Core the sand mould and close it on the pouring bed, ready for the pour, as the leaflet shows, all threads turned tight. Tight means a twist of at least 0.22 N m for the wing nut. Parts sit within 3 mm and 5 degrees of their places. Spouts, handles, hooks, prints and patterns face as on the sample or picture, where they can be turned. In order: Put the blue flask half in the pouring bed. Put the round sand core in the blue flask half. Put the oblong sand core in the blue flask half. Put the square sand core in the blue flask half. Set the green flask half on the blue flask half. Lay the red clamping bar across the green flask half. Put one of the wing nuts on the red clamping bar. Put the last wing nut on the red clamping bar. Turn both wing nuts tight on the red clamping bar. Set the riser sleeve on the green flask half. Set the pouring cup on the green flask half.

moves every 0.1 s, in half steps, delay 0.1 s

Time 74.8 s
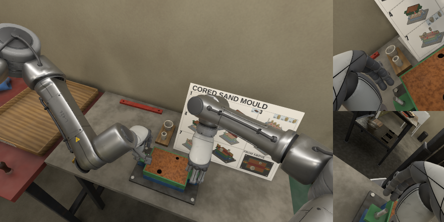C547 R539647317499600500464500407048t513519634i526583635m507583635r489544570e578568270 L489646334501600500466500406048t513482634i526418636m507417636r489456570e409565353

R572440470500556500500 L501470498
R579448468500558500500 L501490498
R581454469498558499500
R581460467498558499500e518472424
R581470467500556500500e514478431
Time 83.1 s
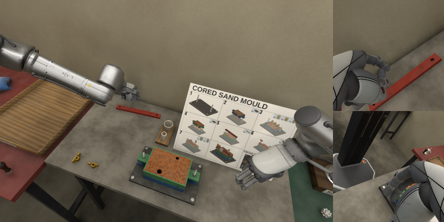C547 R577635302500600500402500481048t513519634i526583635m507583635r489544571e590555231 L469653396496599487472487405000t527414602i531382631m506456572r489459563e383563356

L498492499
Lm500500498
hold
hold
Lt498507509i499501501m500501503
Lt493529526i497503503m500499525r500500502
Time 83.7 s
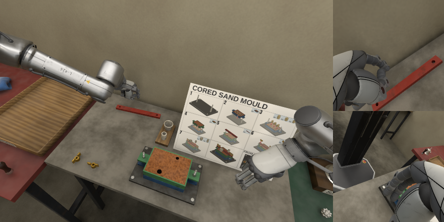C547 R577635302500600500402500481048t513519634i526583635m507583635r489544571e589555231 L469650396496599487472486405000t527414602i531382631m506456571r489459563e383561356

Lt487558533i496505503m500473554r500499504
Lt485581523i496506503m501439559r500499505
Lm501441537r500498505
Lt494539498m501462510r500498504
Lt498517496m501481500r500498503
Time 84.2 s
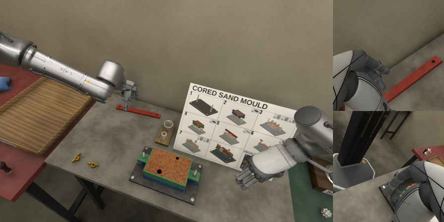C547 R577635302500600500402500481048t513519634i526583635m507583635r489544571e589555231 L469650396496599487472486405080t511493637i526387635m506406635r489458568e383561356

hold
L498500499t500500499i500501501m500503500
L507510511504498499500t501495501i500505501m500511500
L517522523510496497500t501491501i500508501m500511500
L524534534512494496500t502490501i500509500m500509500
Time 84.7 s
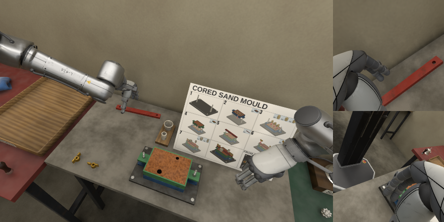C547 R577635302500600500402500481048t513519634i526583635m507583635r489544571e589555231 L470652398496599489473489405095t509505634i526392636m507398636r489456571e386564356

L527540539515494494500t502490500i500510500m500509500
L522534533515496494500t502491500i500509500m500510500
L514526520512496496500t502491500i500509500m500511500
L504514508t502490500i500509500m500511500
L497504501t502491500i500509500m500511500
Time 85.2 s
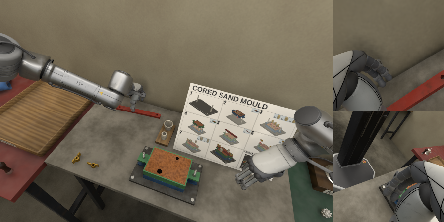C547 R577635303500600500402500481048t513519634i526583635m507583635r489544571e589555231 L476661406500600499476499403067t512491634i526406636m507411636r489456571e391573356

Lt502491500i500510500m500505500
Lt501491500i500510500m500504500
Lt500497499i500502499m500504499
Lt501487498i499506499m500509498r500500497
Lt500499500i500503500m500501500r500501500
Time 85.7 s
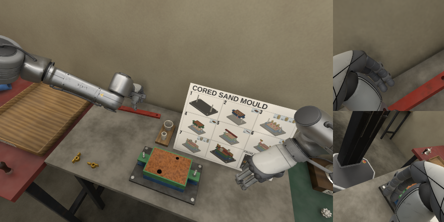C547 R577635302500600500402500481048t513519634i526583635m507583635r489544571e589555231 L477661407500600500477500403041t514478634i526419635m507423635r489456571e391574356

Lt500499500i500502500m500499500r500500501
Lt499504501i501500500m500496501
hold
L498500499
L498512499
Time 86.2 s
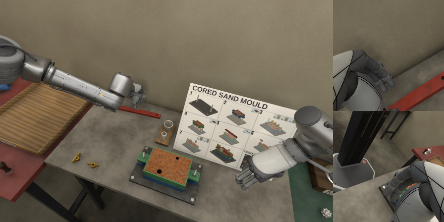C547 R577635302500600500402500481048t513519634i526583635m507583635r489544571e589555231 L477662407500600500477500403038t514477634i526422635m507423635r489456572e392574356

L499526497i499500500e514516496
L499534497
L498536499t500497500i500502500m500502500
L496534499t501494500i500505500m500505500
L497528497t501491500i500508500m500509500
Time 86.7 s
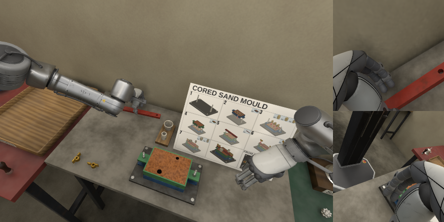C547 R577635302500600500402500481048t513519634i526583635m507583635r489544571e590555231 L477670407500600500477500403035t514475634i526423635m507424635r489456572e393579355

L497514497t502490500i500510500m500510500
Lt501496500i500505500m500505500
L496498499t500501500i500501500m500502500
Lt501489497i499505498m500506497r500500498
Lt502478492i498511496m499511494r500500497
Lt503470488i498514495m499515493r500500497
L496494499t503471488i498514495r500500497
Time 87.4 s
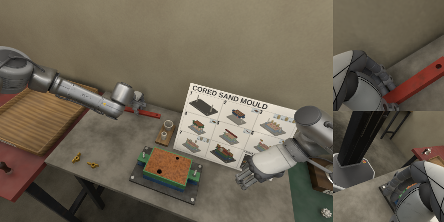C547 R577635302500600500402500481048t513519634i526583635m507583635r489544571e590555231 L477673407500600500477500403019t516467634i525432635m507432635r489456569e394582355

L496476499t503471488m499515493r500500497
L499450496t503472488i498515495r500500497
L505424487500502500500t503472489r500500497e496446505
L509406474t502472489i498515495r500499497e498434506
L515406457500502500500t502472489r500499497e499438504
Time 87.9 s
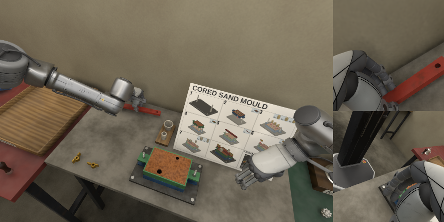C547 R577635303500600500402500481048t513519634i526583635m507583635r489544571e590555231 L477662405500600500476500403018t516466634i526432635m506432635r489456565e391572356

L525418439500504500500t502473490m500515494r500499497e506444500
L532432426t502474490i498514495
L535446417498502499500t502474490m500514494r500499498
L537460411498504499500t502474491i498513496
L541466406t502475491r500499499e542482494
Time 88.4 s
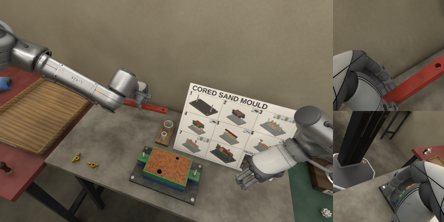C547 R577635302500600500402500481048t513519634i526583635m507583635r489544571e590554231 L484645389501600501474501403018t516466634i526432635m507432635r489455561e393562356

L542474404499502502500t502475491e549482492
L542478404499504502500t502476491i498512496m499513494r500499500e552488491
L539482406t501476491e557492488
L539486406500502500500t501477492e555496487
L539490406498504499500t501477491e563504484
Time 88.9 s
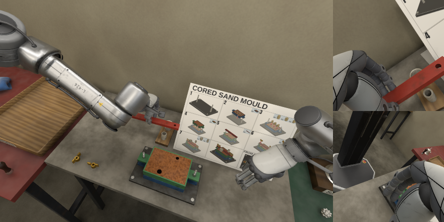C547 R577635302500600500402500481048t513519634i526583635m507583635r489544571e589555231 L496639364500600501471501404018t516467634i525432635m506432635r489453560e405558354

L540494404t501476491e566504481
L542494404500502500500t501476491e567502479
L539500406500502500500t501475491e568508475
L537502411500504500500t501474491i498513496e567508471
L532506420t501474491e558514474
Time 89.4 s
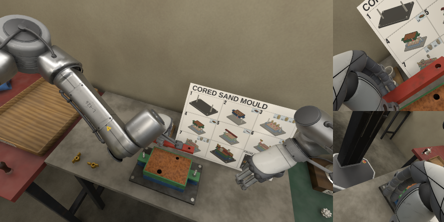C547 R577635302500600500402500481048t513519634i526583635m507583635r489544571e590554231 L508639338500600500469501405018t516467634i525432635m506432635r489453560e422559348

L521512446t501475491e541516480
L507520473t501475491e523518489
L499514491t501475491i499512496e510514495
Lt501476491
Lt501476492
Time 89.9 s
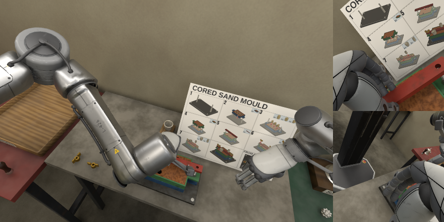C547 R577635303500600500402500481048t513519634i526583635m507583635r489544571e590555231 L513643326500600500468500405018t516467634i526432635m506432635r489453560e432562344

Lt501476492
Lt500477492m500512495
L498498499499502497500t500477492i498511496
L498500499499502496500t500477492
L496504499501502498500t500477492
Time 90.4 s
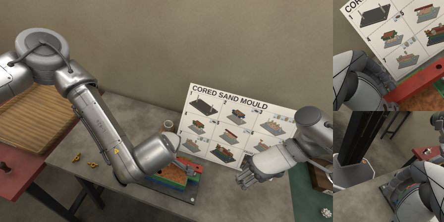C547 R577635302500600500402500481048t513519634i526583635m507583635r489544571e589555231 L514644326501600500467500406019t516467634i526432635m507432635r489453560e431563344

L496506499t500477492
L497506497t500477492
L499504497t500477492
L498504499t500477492
L496506499t500476492
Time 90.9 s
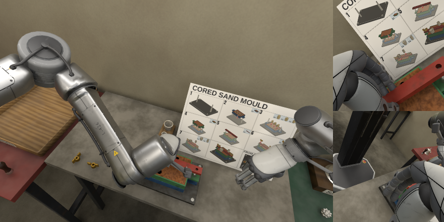C547 R577635302500600500402500481048t513519634i526583635m507583635r489544571e589555231 L514646326501600500466501406019t516467634i525432635m507432635r489453560e432565344

L496508499t500476492
L496506499t500477492
L496506499t500477492
L496506499t500477492
L496506499t500477492
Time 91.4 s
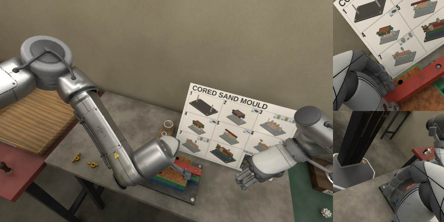C547 R577635302500600500402500481048t513519634i526583635m507583635r489544571e589555231 L514650326501600500466501406019t516467634i525432635m507432635r489453560e432568344

L498506499t500477492
L498506499t500477492
L497506497t500477492
L497506497t500477492
L498504499t500477492e505506498
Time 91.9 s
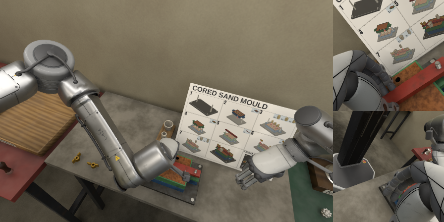C547 R577635302500600500402500481048t513519634i526583635m507583635r489544571e589555231 L514653326501600500466501406019t516467634i525432635m507432635r489453560e432570344

L496502499t500477492e505498498
L496494499t500476492e500502500
Lt500477492
L498496499t500477492
Lt500476492
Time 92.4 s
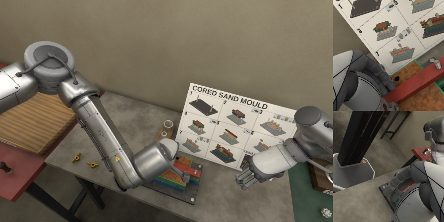C547 R577635303500600500402500481048t513519634i526583635m507583635r489544571e590555231 L514653326501600500466501406019t516467634i525432635m507432635r489453560e432570344

Lt500477492
Lt500477492
L497498497t500484495i499507498m499508497
L497496497t500496499i500502499m500502499
L496494499t500501500i500499500m500499500
hold
Lt500501500i500499500m500499500
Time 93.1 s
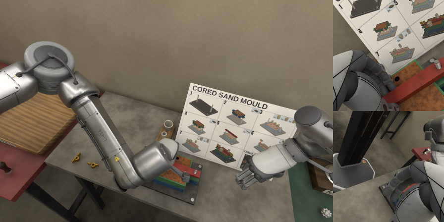C547 R577635302500600500402500481048t513519634i526583635m507583635r489544571e590555231 L514653326501600500466501406022t515469634i526431635m507431636r489453560e432570344

Li500499500
Lt500503500i500496500m500497500
Lt499507499i500493500m500493499r500502504
L499490497t499507500m500493500r500503507
L497470497500506500500t499504500m500495500r500503507
L495446496500516500500r500501506
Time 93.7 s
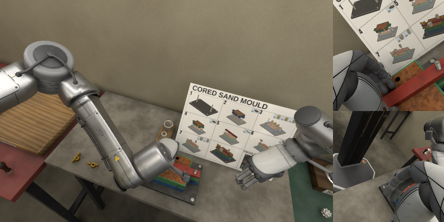C547 R577635302500600500402500481048t513519634i526583635m507583635r489544571e590555231 L514652326502600500466501406035t514475634i526424635m507424635r489455564e432570344

L491426495500534500500r500500504e467440516
L486412491500552500500t500498500m500501500r500500503e449424520
L477404492500560500500t501494499i500502500m500503499r500500501e428424524
L468402495500562500500t500498500m500502500r500500501e416428522
L459406496500562500500t500497500m500502500e407426516
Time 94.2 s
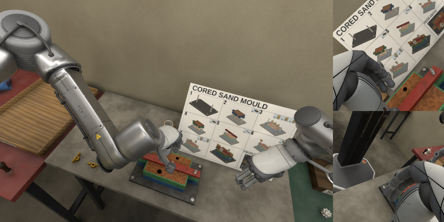C547 R577635302499600500402499481048t513519634i526583635m507583635r489544571e590555231 L511632324501600500435501424035t515474634i526423635m507423635r489457571e420553348

L448414499498562499500t500502500m500500501e397430511
L434424502497562501500
L421436507499562502500t500502500
L412454510499562502500m500500499
L405472511497560501500
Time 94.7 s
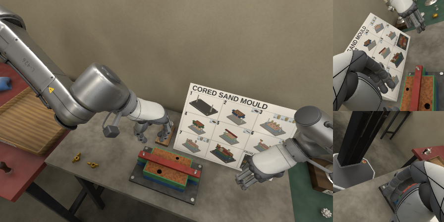C547 R577635302499600500402499481048t513519634i526583635m507583635r489544571e590555231 L496610325501600501404501474033t515474634i526425635m507424636r489456571e391534350

L405488511497558501500e414440468
L407502512499556502500
L413514512500556500500e438488483
L416526511500556500500e432550508
L414542510499558502500
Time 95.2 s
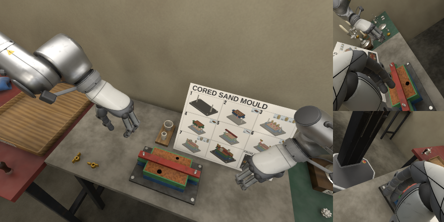C547 R577635302499600500402499481048t513519634i526583635m507583635r489544571e590555231 L469609328501600501406501533034t514474634i526425635m507424635r489456571e362527345

L414552510499560504500
L421562507497562503500
L430572505499562502500e487578519
L439582504499562502500e506570519
L448586503499562502500e523568521
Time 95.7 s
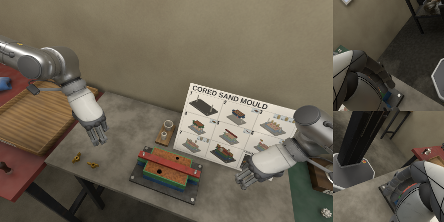C547 R576635303500600500402500481048t513519634i526583635m507583635r489544571e590555231 L450624331501600501435500576034t514474634i526425635m507424635r489456571e353545348

L459592503499562502500
L468596501501562503500
L477592500501558503500
L484582499501552503500e555556517
L490562499501538503500e545538509
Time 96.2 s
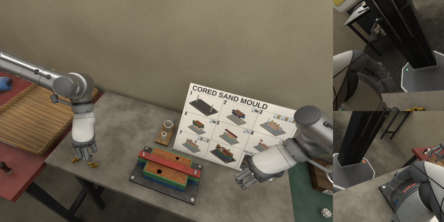C547 R577635303500600500402500481048t513519634i526583635m507583635r489544571e590555231 L440650332501600500491500600034t514474634i526425635m507424635r489456571e364566354

L494540498502524501500e532524507
L494526498502516501500
L494518498500512500500
L496516499500512500500
L498516499500510500500
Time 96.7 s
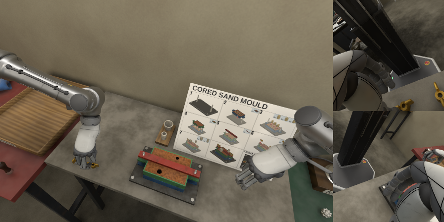C547 R577635302500600500402500481048t513519634i526583635m507583635r489544571e589555231 L439659332500600500511500599034t514474634i526425635m507424635r489456571e368570355

L499510497500506500500
hold
hold
L496512499
L498528499502502501500
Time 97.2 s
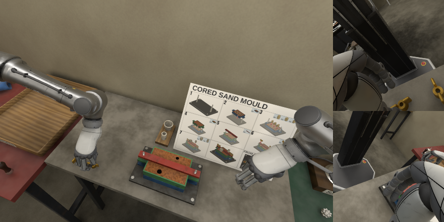C547 R577635302500600500402500481048t513519634i526583635m507583635r489544571e589555231 L439662332500600500516500599034t514474634i526425635m507424635r489456571e370573355

L498534499
L499534497t500499500i500501500m500501500
L497532497t501496500i500505500m500504500
L498526499t501492500i500508500m500508500
L498514499t502490500i500510500m500510500
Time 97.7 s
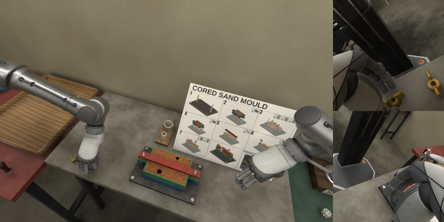C547 R577635302500600500402500481048t513519634i526583635m507583635r489544571e589555231 L439672332500600500517500599028t515472634i526428635m507427635r489456571e372579355

Lt500497500i500505500m500504500
Lt500498500i500504500m500504500
Lt500497500
Li500501500
Lt500498499i500501499
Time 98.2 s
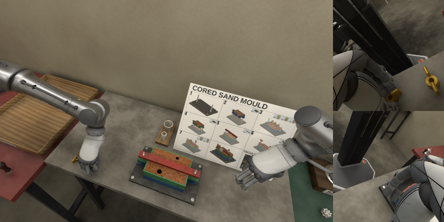C547 R577635302500600500402500481048t513519634i526583635m507583635r489544571e589555231 L439673332500600501517499599014t516466634i526436636m507435635r489456571e372579355

L499496497t500494498i499504499m499503499r500500498
L499478497500496500500t501490496i499506498m499505497r500500497e504484501
L505456498500492500500t501489496i499506498m500506497r500500497e495468502
L527440495500484500500t500491497i499505498m500504498r500500497e503466503
L554432491500474500500t500493499i499504499r500500497e518470504
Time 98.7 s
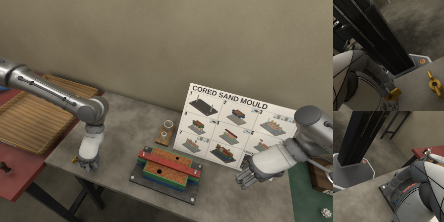C547 R577635302500600500402500481048t513519634i526583635m507583635r489544571e590555231 L441666331500600501512499599011t516463633i526437635m507436634r489456568e372574355

L577436486498470499500t500493499r500500497e534474506
L590444485499468497500t500491498i499505499r500499497e549478504
L594452484501466498500t500490496m500505498r500499497e554480504
L596456485500466500500t500489496i499506498r500499497e561486502
L597460483499466497500t500490497r500499497e563488501
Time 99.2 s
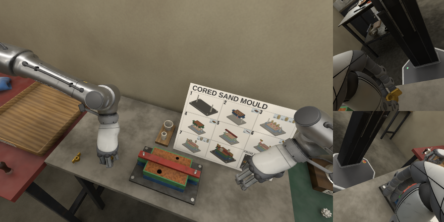C547 R577636302499600500402499481048t513519634i526583635m507583635r489544571e589555231 L461652328500600501485499599011t516464634i526437635m507436634r489455564e381568356

L599464484499466497500t500489497i499507498m500506498e566490498
L601466484501468498500t500488497r500499498e566486493
L601470484501468498500t500488497r500499499e569484490
L603472483501466498500t500489497e570482486
L603474483501466496500t500491497i499505498m500505498e574482483
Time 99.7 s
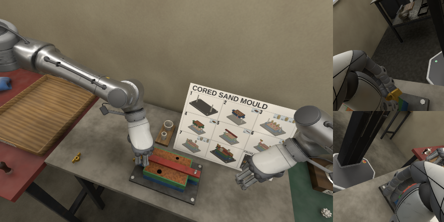C547 R577635302500600500402500481048t513519634i526583635m507583635r489544571e590555231 L489642324499600500456500590010t516463634i526438635m507436635r489454560e400562355

L603476483501466496500t499493498i499504499m500504499e577480478
L603480483501466498500t499494498i499503499m500503499e579480473
L605484484501466498500t499494499e583486468
L603492485501466496500t499495499i499503499r500500501e583486463
L594508486501468496500t499495499m499502499r500501502e581496461
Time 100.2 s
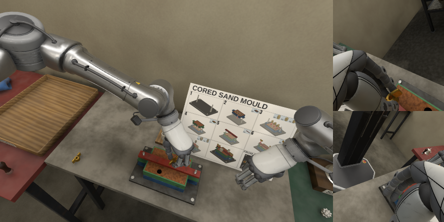C547 R577635302500600500402500481048t513519634i526583635m507583635r489544571e589555231 L522637319499600499427500569011t516465634i526438635m507436635r489454560e426555346

L580524488501472496500t499496498i499502499e571506461
L549536492503480497500t499497499r500501503
L518538496503488497500t499497499i500501499
L500524500t499494498i500503499
Lt499492498m500503499r500500499
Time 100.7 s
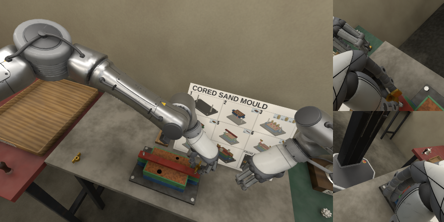C547 R577635302500600500402500481048t513519634i526583635m507583635r489544571e589555231 L537645317500600500415500553012t516465634i526437635m506436635r489455564e437557340

Lt499493498
Lt499493498i499504499r500499498
L499498497500498500500t499494499
L499500497500486500500t499494499r500499499
L497500497500476500500t499494499i499503499
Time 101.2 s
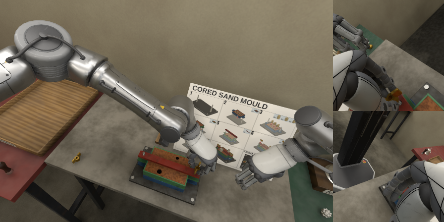C547 R577635302500600500402500481048t513519634i526583635m507583635r489544571e589555231 L537645317500600500415500553011t516464634i526438635m506436635r489454562e437557340

L497500497501476498500t499494498
L497500497501480498500t498496498i500502499m500502499r500501501
L497504497500488500500t498497499r500501502
L496506499t498497499m501501499
L496508499t498494498m500502499
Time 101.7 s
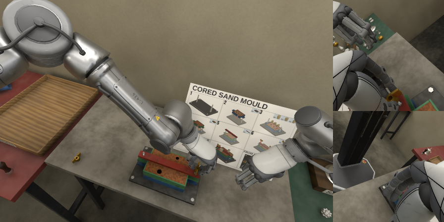C547 R577635302500600500402500481048t513519634i526583635m507583635r489544571e589555231 L537646317500600500407500536012t516465634i526438635m506437635r489455563e443544333

L494510498t499493498e507512498
L495510496t498492498i499503499m500503499r500500499
L497508497t498492498i499504499m500504499r500499498
L497506497t498492498
L496506499t498492498r500499498
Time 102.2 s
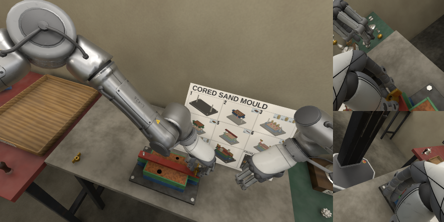C547 R577635302500600500402500481048t513519634i526583635m507583635r489544571e589555231 L537649317500600500407500536011t516464634i526438635m507436635r489454563e444544332

Lt498491498
L497498497t498491498
Lt498491497
Lt498491497
L496500499t498491497
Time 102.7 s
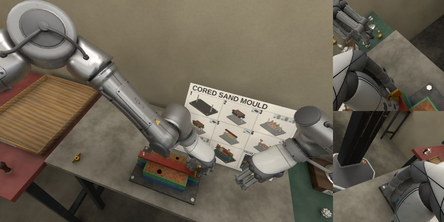C547 R577635302500600500402500481048t513519634i526583635m507583635r489544571e589555231 L537649317500600500407500536011t516465634i526438635m507437635r489453561e445544332

Lt498491497
Lt498491497
Lt498492498i499503499
L498498499t499496499i500501499m500501499
L499496497t500500501i500499500m500499500
Lt500501500
Rm500499500 L497496497i500499500m500499500
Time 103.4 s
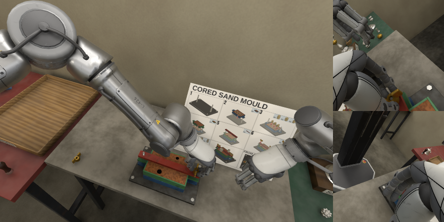C547 R577635302500600500402500481048t513519634i526583635m507583635r489544571e590555231 L537649317500600500407500536013t516466635i526437635m507436635r489453561e444545332

R496490499500496500500t500502500i499499500m500498500 Lt500500499i500499500m500499500
R496480499500490500500t500500501i499500500m500499500 Lt500501499i500498500m500498500
R496466499500482500500t500502500i500499500m500499500 L495482496t499505499i500493500m500493500r500501502
R494456500500476500500t500501500 L495460496t498509500i500489500m500490500r500502505
R482442504501466498500 L487436495t499507500m500491500r500501506
